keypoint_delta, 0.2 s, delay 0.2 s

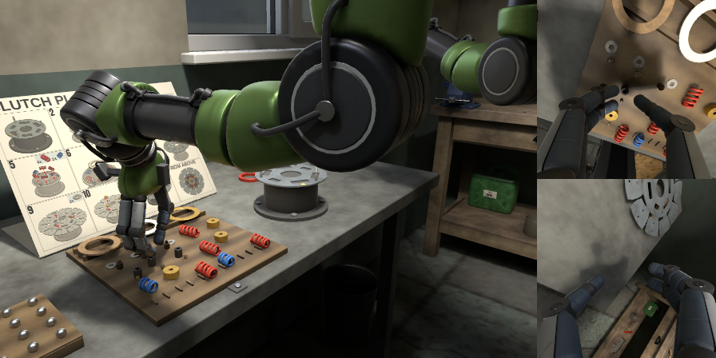R 284 199 1040, -16 79 59, -20 -61 76, 60, tips 0 -39 145, 12 38 146, -12 38 146. L -193 305 594, 0 100 0, 34 0 94, 20, tips 0 19 145, 12 -18 147, -12 -18 147. Base. Camera 347, 0 32 95, 100 1 0

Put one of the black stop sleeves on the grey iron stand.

R500500500501503496499497503t500500499i500500500m500500500 L498512501503499506500500498t500500500i500500500m500500500 B500500500
